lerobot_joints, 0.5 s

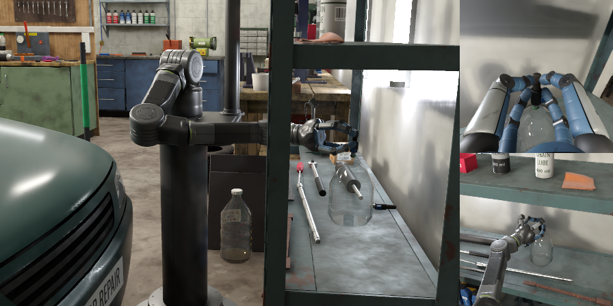R joints 17 116 73 118 -35 -38 47, 333 542 842, 38 92 3, 68 -26 -69, 20, tips 0 -15 146, 18 0 146, 1 20 147, -20 -1 146. Camera 1774 351 1110, -97 -10 -22, -11 99 1
{"j1.pos": 16.8, "j2.pos": 116.5, "j3.pos": 73.3, "j4.pos": 118.3, "j5.pos": -35.1, "j6.pos": -38.2, "j7.pos": 47.1, "grip.pos": 13, "thumb_x.pos": 0.0, "thumb_y.pos": -15.1, "thumb_z.pos": 146.2, "index_x.pos": 17.9, "index_y.pos": 0.1, "index_z.pos": 145.9, "middle_x.pos": 1.5, "middle_y.pos": 20.4, "middle_z.pos": 146.7, "ring_x.pos": -20.5, "ring_y.pos": -0.6, "ring_z.pos": 145.7}

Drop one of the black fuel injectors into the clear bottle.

{"j1.pos": 15.6, "j2.pos": 114.7, "j3.pos": 70.6, "j4.pos": 116.6, "j5.pos": -40.1, "j6.pos": -39.6, "j7.pos": 53.7, "grip.pos": 3, "thumb_x.pos": 0.0, "thumb_y.pos": -6.2, "thumb_z.pos": 141.4, "index_x.pos": 11.2, "index_y.pos": -4.9, "index_z.pos": 143.0, "middle_x.pos": -4.8, "middle_y.pos": 6.8, "middle_z.pos": 140.2, "ring_x.pos": -8.5, "ring_y.pos": 5.3, "ring_z.pos": 140.8}
